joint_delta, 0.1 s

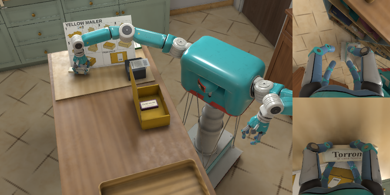R joints 96 83 -113 39 -59 83 -110, 462 -710 50, 2 -4 -100, -17 -99 4, 55, tips 0 -37 122, 36 0 123, 0 32 122, -32 0 122. L joints 91 108 -55 129 -60 88 6, 336 351 172, 21 -13 -97, 72 -66 24, 46, tips 0 29 123, 30 0 123, 0 -30 123, -29 0 123. Torso joints 325. Base. Camera 1248 552 1329, -50 -46 -73, -66 75 -2

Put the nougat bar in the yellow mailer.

R575563493625448513562485t500511498i479500494m500483494r518500494 L500501500501500500500500t500500500i500500500m500500500r500500500 B500500500
